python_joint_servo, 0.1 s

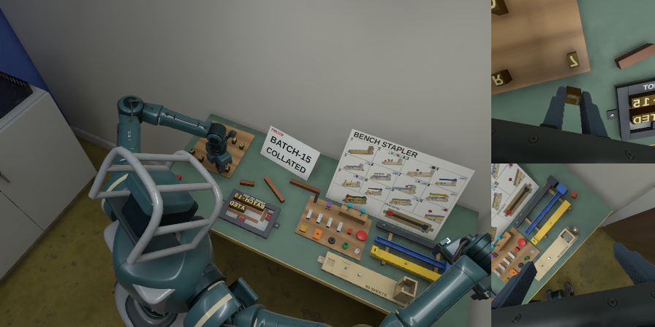R joints 125 55 -97 52 -90 102 -172, 530 -517 383, 29 -5 -96, -20 -98 -1, 110. L joints 103 62 -114 115 90 -76 50, 406 275 76, 1 0 -100, -5 -100 0, 21. Torso joints 351. Base. Camera -37 -395 1203, 38 45 -81, 76 -65 1
right.servo_j([2.180, 0.958, -1.699, 0.912, -1.563, 1.785, -3.009])
right.gripper.move(0.110)
left.servo_j([1.795, 1.079, -1.982, 2.014, 1.569, -1.329, 0.868])
left.gripper.move(0.021)
torso.move(0.351)
base.move(0.000, 0.000, 0.000)

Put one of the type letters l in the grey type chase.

right.servo_j([2.183, 0.954, -1.698, 0.905, -1.563, 1.789, -3.013])
left.servo_j([1.764, 0.908, -1.938, 2.056, 1.571, -1.320, 0.706])
left.gripper.move(0.000)
torso.move(0.350)
